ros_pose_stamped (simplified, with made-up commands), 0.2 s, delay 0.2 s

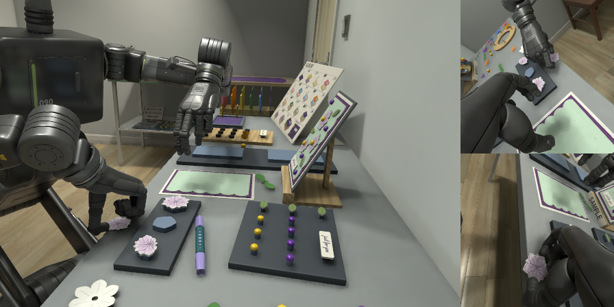R 507 -162 -3, 0 0 -100, 6 100 0, 23, tips 17 20 107, 17 72 108, 7 44 68, -10 42 60, -22 41 55. L 510 46 103, 1 -4 -100, -28 96 -4, 66, tips 15 -6 125, 24 -87 125, 6 -87 125, -10 -40 66, -21 -39 59. Base. Camera 956 -507 325, -50 80 -32, 84 54 3
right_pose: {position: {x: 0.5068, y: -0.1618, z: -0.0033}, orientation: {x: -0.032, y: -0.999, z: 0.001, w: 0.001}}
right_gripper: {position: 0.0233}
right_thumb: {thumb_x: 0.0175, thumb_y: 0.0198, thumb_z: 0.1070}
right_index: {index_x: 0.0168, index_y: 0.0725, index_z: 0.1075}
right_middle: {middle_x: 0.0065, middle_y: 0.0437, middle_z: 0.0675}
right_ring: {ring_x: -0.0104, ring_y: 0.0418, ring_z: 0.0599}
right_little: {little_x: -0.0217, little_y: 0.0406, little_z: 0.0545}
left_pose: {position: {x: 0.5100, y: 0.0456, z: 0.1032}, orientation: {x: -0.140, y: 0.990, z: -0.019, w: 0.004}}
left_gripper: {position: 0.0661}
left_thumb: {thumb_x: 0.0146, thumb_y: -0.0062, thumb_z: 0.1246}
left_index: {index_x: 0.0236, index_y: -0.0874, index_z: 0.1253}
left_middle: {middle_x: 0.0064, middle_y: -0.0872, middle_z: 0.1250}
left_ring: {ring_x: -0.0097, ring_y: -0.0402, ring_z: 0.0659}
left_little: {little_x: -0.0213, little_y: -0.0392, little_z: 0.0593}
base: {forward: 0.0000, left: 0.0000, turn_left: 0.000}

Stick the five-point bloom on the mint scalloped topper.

right_pose: {position: {x: 0.5144, y: -0.1590, z: 0.0021}, orientation: {x: -0.033, y: -0.999, z: 0.000, w: -0.001}}
right_gripper: {position: 0.0083}
right_thumb: {thumb_x: 0.0158, thumb_y: 0.0232, thumb_z: 0.1058}
right_index: {index_x: 0.0176, index_y: 0.0700, index_z: 0.1062}
right_middle: {middle_x: 0.0065, middle_y: 0.0437, middle_z: 0.0671}
right_ring: {ring_x: -0.0104, ring_y: 0.0418, ring_z: 0.0589}
right_little: {little_x: -0.0216, little_y: 0.0406, little_z: 0.0537}
left_pose: {position: {x: 0.5102, y: 0.0454, z: 0.1031}, orientation: {x: -0.140, y: 0.990, z: -0.019, w: 0.003}}
left_gripper: {position: 0.0659}
left_thumb: {thumb_x: 0.0144, thumb_y: -0.0065, thumb_z: 0.1238}
left_index: {index_x: 0.0239, index_y: -0.0871, index_z: 0.1253}
left_middle: {middle_x: 0.0065, middle_y: -0.0873, middle_z: 0.1250}
left_ring: {ring_x: -0.0098, ring_y: -0.0402, ring_z: 0.0662}
left_little: {little_x: -0.0209, little_y: -0.0393, little_z: 0.0591}
base: {forward: -0.0001, left: -0.0001, turn_left: 0.000}
